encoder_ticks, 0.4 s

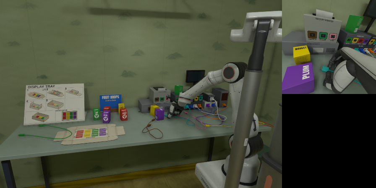R joints -15 12 117 -70 15 109, 687 161 817, 24 34 -91, 88 -48 5, 3, tips 26 49 153, 28 84 156, 9 62 92, -14 58 82, -30 58 74. Torso joints 344. Base. Camera -563 670 1391, 94 -21 -27, -21 -98 1
1875,2189,3385,1246,2214,3292,3,26,49,153,28,84,156,9,62,92,-14,58,82,-30,58,74,344,0,0,2048

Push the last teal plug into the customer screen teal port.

1875,2160,3381,1355,2252,3169,0,27,71,142,30,60,141,9,63,90,-14,60,80,-31,60,72,344,0,0,2048
